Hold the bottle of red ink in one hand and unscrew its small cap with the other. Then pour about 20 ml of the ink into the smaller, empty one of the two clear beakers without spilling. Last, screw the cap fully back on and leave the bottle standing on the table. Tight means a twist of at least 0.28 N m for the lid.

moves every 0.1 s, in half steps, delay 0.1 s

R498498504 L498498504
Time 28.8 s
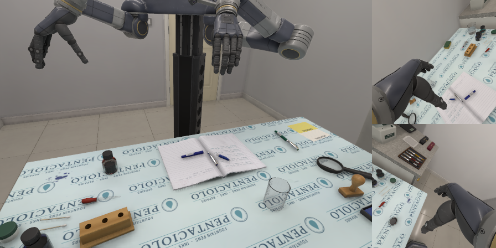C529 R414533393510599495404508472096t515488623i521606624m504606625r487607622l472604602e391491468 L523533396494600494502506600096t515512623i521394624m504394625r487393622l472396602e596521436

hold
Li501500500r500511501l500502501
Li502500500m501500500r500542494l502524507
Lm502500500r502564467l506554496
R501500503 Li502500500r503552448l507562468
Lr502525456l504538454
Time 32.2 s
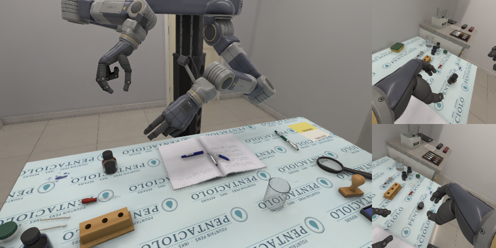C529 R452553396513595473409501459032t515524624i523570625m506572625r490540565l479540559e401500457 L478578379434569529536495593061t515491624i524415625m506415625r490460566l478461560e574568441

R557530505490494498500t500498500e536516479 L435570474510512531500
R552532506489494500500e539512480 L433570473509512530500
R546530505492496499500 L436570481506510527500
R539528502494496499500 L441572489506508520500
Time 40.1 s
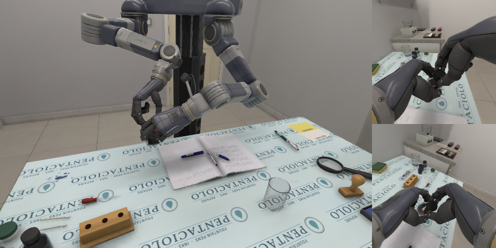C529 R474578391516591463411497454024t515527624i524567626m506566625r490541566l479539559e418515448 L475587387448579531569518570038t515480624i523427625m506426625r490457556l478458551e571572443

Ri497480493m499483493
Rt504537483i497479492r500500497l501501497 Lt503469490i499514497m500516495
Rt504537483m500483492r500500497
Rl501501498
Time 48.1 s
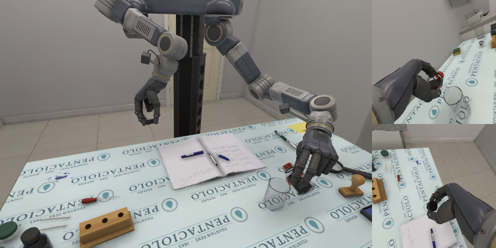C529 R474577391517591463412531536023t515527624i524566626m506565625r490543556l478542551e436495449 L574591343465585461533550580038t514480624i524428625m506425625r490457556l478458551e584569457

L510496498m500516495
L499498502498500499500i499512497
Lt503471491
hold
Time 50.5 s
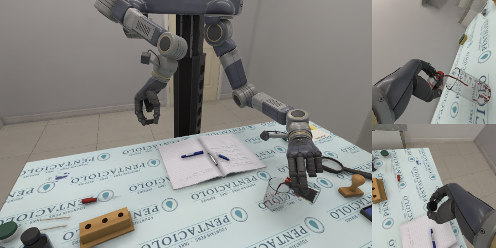C529 R474577391517591463412531536023t515527624i524566626m506565625r490542557l478542552e437495449 L577596341503567426555561557038t515480624i524428625m506426625r490457556l478458551e570582466

L498496504495500496500
L498496504
hold
hold
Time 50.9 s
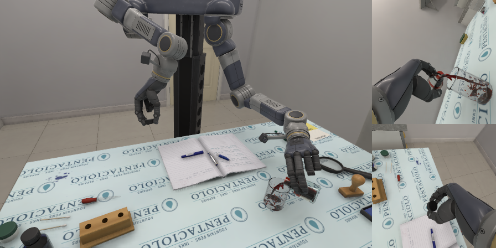C529 R474577391517591463412531536023t515527624i524566626m506565625r490542557l478542552e437495449 L577596341506564423557561555038t515480624i524428625m506426625r490457556l478458551e568583466

hold
hold
L499498502499500497500
hold
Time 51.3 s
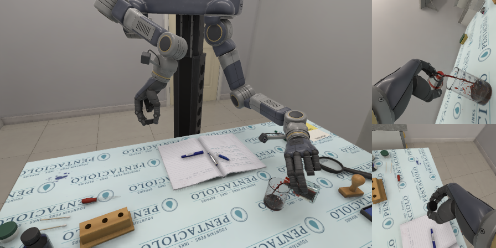C529 R474577391517591463412531536023t515527624i524566626m506565625r490542557l478542552e437495449 L576596341506564423557561555038t515480624i524428625m506426625r490457556l478458551e568583466

L499498502502500501500
L501498503508500508500
L502498501513500515500
L504500500518500519500
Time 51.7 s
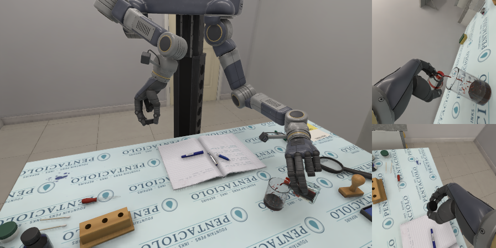C529 R474577391517591463412531536023t515527624i524566626m506565625r490542557l478542552e437495449 L577597341503567426555561557038t515480624i524428625m506426625r490457556l478458551e569583466

L503500499521500522500e532478486
L502496501522500525500
L502494501522500525500
L500490500523500523500
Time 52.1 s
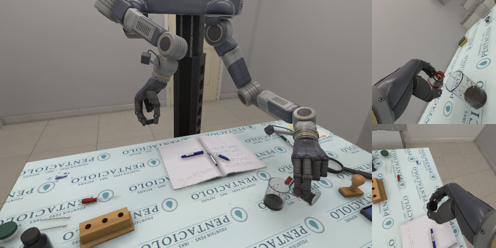C529 R474577391517591463412531536023t515527624i524566626m506565625r490542557l478542552e437496449 L577597341490578438544559567038t515480624i524428625m506426625r490457556l478458551e575578463

L500484500523500523500
L502476501523500523500
L501472503523500523500
L499472502518500519500
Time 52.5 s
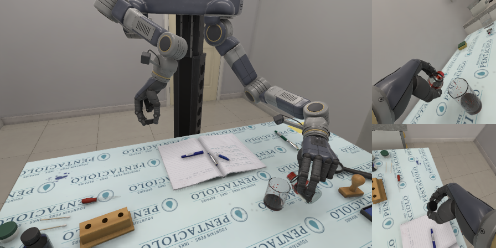C529 R474577391517591463412531536023t515527624i524566626m506565625r490542557l478542552e436495449 L577594341475584452534554577038t515480624i524428625m506426625r490457556l478458551e580573459

L499476502513500515500e519476487
L498486504508500508500
hold
L498496504
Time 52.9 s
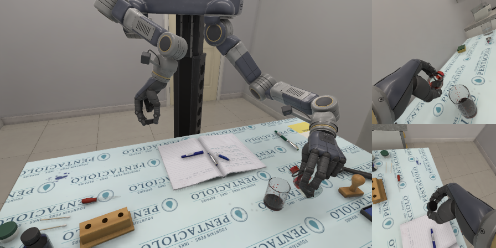C529 R474577391517591463412531536023t515527624i524566626m506565625r490542557l478542552e436495449 L577591341468586460529549582038t515480624i524428625m506426625r490457556l478458551e585568456

hold
hold
hold
hold
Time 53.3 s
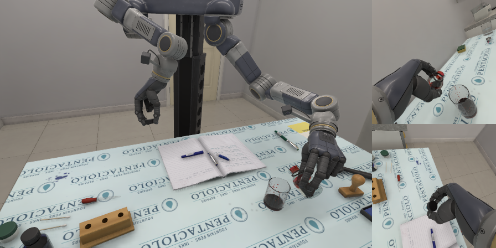C529 R474577391517591463412531536023t515527624i524566626m506565625r490542557l478542552e436495449 L577591341468586460529549582038t515480624i524428625m506426625r490457556l478458551e585568456

hold
hold
L481496509502504501500
L460494517505510502500
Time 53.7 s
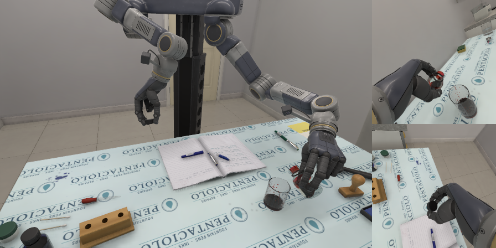C529 R474577391517591463412531536023t515527624i524566626m506565625r490542557l478542552e436495449 L576591341468586460530549582038t515480624i524428625m506426625r490457556l478458551e585568457

L436492526510518502500
L417492533514522504500e504496500
L410492537514522504500e503496497
L410492537514524504500e501498494
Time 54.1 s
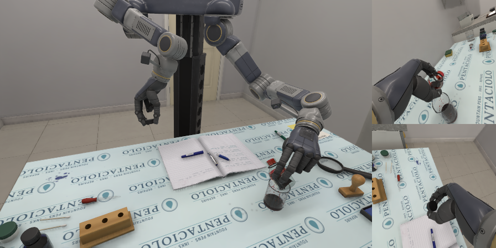C529 R474577391517591463412531536023t515527624i524566626m506565625r490542557l478542552e436495449 L560590348461588472540543581038t515480624i524428625m506426625r490457556l478458551e585568457

L407494538515524505500e497498488
L405496537515522505500e495498487
L404498539515520505500e493500486
L406498539514520504500e492500483
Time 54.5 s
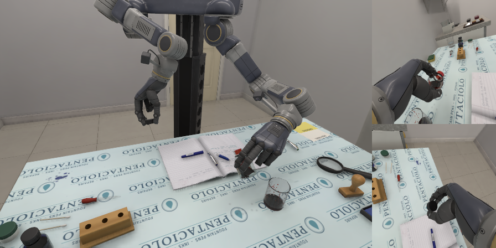C529 R474577391517591463412531536023t515527624i524566626m506565625r490542557l478542552e436495449 L539589356455589490552536577038t515480624i524428625m506426625r490457556l478458551e584568456

L406500539514518504500
L406502539515516505500
L407504538515516505500
L407508538514514504500e484502477
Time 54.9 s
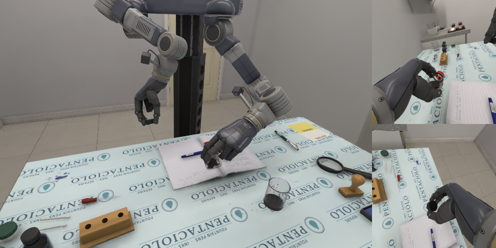C529 R474577391517591463412531536023t515527624i524566626m506565625r490542557l478542552e437495449 L518590365452587507562528573038t515480624i524428625m506426625r490457556l478458551e581569453

L406512539514510504500e484504482
L408516540514508504500e479510484
L408516540514506504500e474512484
L409516538514504504500e473510482
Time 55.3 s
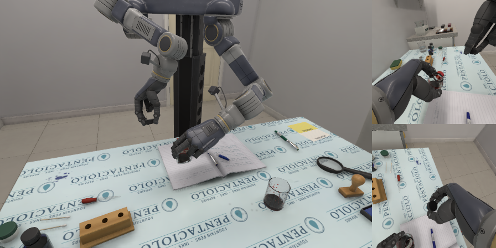C529 R474577391517591463412531536023t515527624i524566626m506565625r490542557l478542552e437496449 L498593374451585520567522571038t515480624i524428625m506426625r490457556l478458551e577571449

L412514540514506504500e471508481
L420510537514504504500e474506480
L442498531510502502500
L468486523
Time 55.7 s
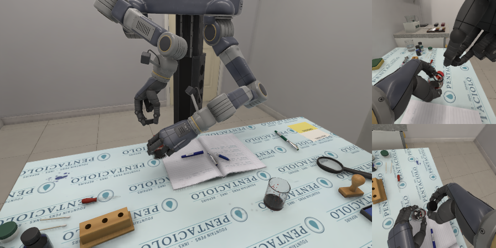C529 R474577391517591463412531536023t515527624i524566626m506565625r490542557l478542552e437495449 L479596382449581531569516571038t515480624i524428625m506426625r490457556l478458551e571573445

L485486513
hold
hold
hold
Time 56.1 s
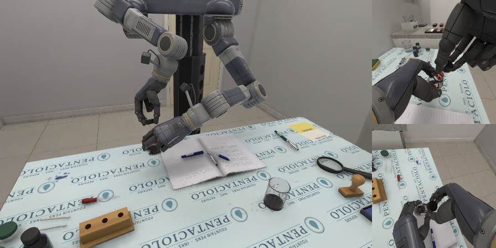C529 R474577391517591463412531536023t515527624i524566626m506565625r490542557l478542552e437496449 L476594384449580531569516571038t515480624i524428625m506426625r490457556l478458551e571573444

hold
hold
hold
L499496502500502500500
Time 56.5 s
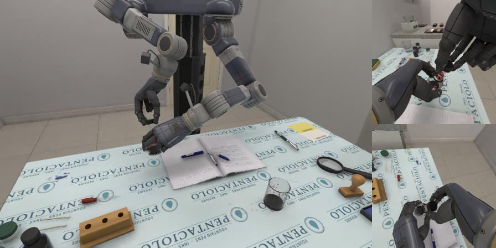C529 R474577391517591463412531536023t515527624i524566626m506565625r490542557l478542552e437496449 L476595384449580531569516571038t515480624i524428625m506426625r490457556l478458551e571573444

hold
Rt500508498 L500494504500502509500
L499486508503508523500
L496480509504512530500
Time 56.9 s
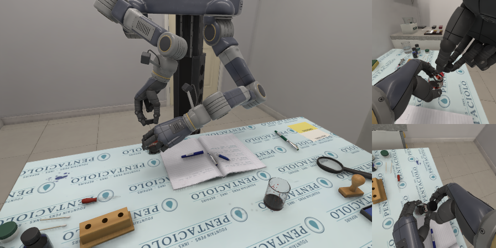C529 R474577391517591463412531536024t515527624i524566626m506565625r490542557l478542552e437496449 L476593385446577533569519569038t515480624i524428625m506426625r490457556l478458551e570573444

L491480509503512532500
Rt501510498m500495498r500500499 L491482509503510523500
Rl500500499 L493484510502504510500
Rt501511498r500501499 L492488508501500503500
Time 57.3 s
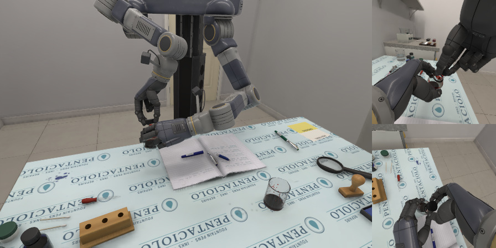C529 R474577391517591463412531536023t514526624i524566626m506564625r490542557l478542552e437496449 L474589386435564540570531565038t515480624i524428625m506426625r490457556l478458551e566577447

L489494506
L491496505499498493500
Rt501509498 L498496505496492479500e521480487
Rm500496499l501500500 L505492504495490472500
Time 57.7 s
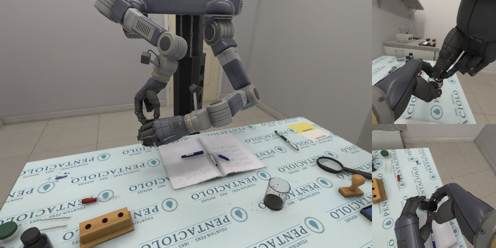C529 R474577391517591463412531536023t515527625i524566626m506564625r490543556l478542551e437496449 L473588387435565539570530565038t515480624i524428625m506426625r490457556l478458551e566577447

Rt501508499i500496499 L509488504494488469500
Rt500507499r500499501l501500501 L509490504495490476500
L507492503
Rt500506498i499497499m500497499r500499502l501499502 L504494502499500497500
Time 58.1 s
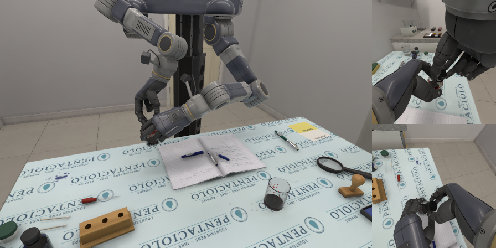C529 R474577391517591463412531536024t515526625i525566626m506565626r490543557l478542552e437495449 L475587387448579532569518570038t515480624i524428625m506426625r490457556l478458551e572571443

Rm500498499r500499502
Ri499498499r500499502l500499502
Rt501507499m500497499
Rt502510498i499495499m500495498
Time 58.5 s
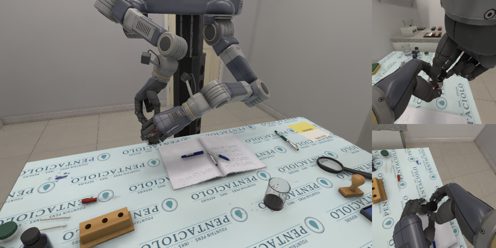C529 R474577391517591463412531536024t514526624i524566625m506565625r490542559l478540554e437495449 L475587387448580532569517570038t515480624i524427625m506426625r490457556l478458551e572571443

Rt502515497i499493499m500493498r500501499l500501499
Rt502514497r500501498l501501498
Rm500494498r500501497
Rt501512497i499494498l500501498
